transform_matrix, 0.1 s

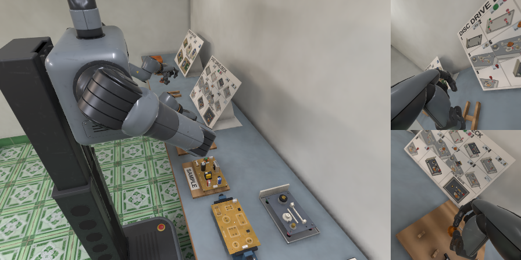R 354 235 54, 1 1 -100, 97 24 2, 0, tips 17 35 107, 25 56 109, 6 44 67, -13 41 58. L 360 620 150, 20 28 -94, -74 -59 -33, 20, tips 17 -21 108, 26 -71 109, 6 -44 74, -13 -40 66. Base. Camera 132 -642 714, 23 77 -60, 96 -29 0
right matrix: -0.235 0.972 0.013 0.354 0.972 0.235 0.011 0.235 0.008 0.016 -1.000 0.054; gripper: 0.000; thumb: 0.017 0.035 0.107; index: 0.025 0.056 0.109; middle: 0.006 0.044 0.067; ring: -0.013 0.041 0.058
left matrix: 0.648 -0.735 0.197 0.360 -0.756 -0.592 0.280 0.620 -0.089 -0.330 -0.940 0.150; gripper: 0.020; thumb: 0.017 -0.021 0.108; index: 0.026 -0.071 0.109; middle: 0.006 -0.044 0.074; ring: -0.013 -0.040 0.066
base: 0.000 0.000 0.000

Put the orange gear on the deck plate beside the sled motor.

right matrix: -0.235 0.972 0.013 0.354 0.972 0.235 0.010 0.234 0.007 0.015 -1.000 0.055; thumb: 0.018 0.041 0.105; index: 0.025 0.050 0.106; middle: 0.006 0.044 0.065; ring: -0.013 0.041 0.057
left matrix: 0.649 -0.735 0.197 0.359 -0.756 -0.592 0.280 0.620 -0.089 -0.331 -0.940 0.150; thumb: 0.017 -0.022 0.108; middle: 0.006 -0.044 0.075; ring: -0.013 -0.041 0.066
